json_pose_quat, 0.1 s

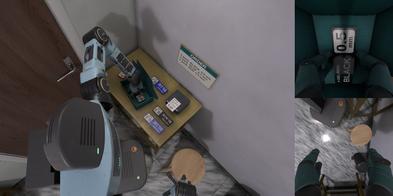R 354 -200 171, 0 0 -100, 88 48 0, 112, tips 19 -66 131, 19 66 131, -19 66 131, -19 -66 131. L 242 423 22, 0 0 -100, -94 -35 0, 56, tips 19 36 131, 19 -37 131, -19 -36 131, -19 36 131. Base. Camera 225 -112 1161, 7 39 -92, 98 -18 0
{"right": {"position": [0.354, -0.200, 0.171], "rotation": [0.000, 0.511, 0.860, -0.001], "gripper": 0.112, "thumb": [0.019, -0.066, 0.131], "index": [0.019, 0.066, 0.131], "middle": [-0.019, 0.066, 0.131], "ring": [-0.019, -0.066, 0.131]}, "left": {"position": [0.242, 0.423, 0.022], "rotation": [0.000, 0.822, -0.570, 0.002], "gripper": 0.056, "thumb": [0.019, 0.036, 0.131], "index": [0.019, -0.037, 0.131], "middle": [-0.019, -0.036, 0.131], "ring": [-0.019, 0.036, 0.131]}, "base": [0.000, 0.000, 0.000]}

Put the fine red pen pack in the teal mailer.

{"right": {"position": [0.353, -0.200, 0.171]}, "left": {"position": [0.242, 0.423, 0.060], "rotation": [0.000, 0.822, -0.569, 0.001], "gripper": 0.057, "middle": [-0.019, -0.037, 0.131], "ring": [-0.019, 0.037, 0.131]}}
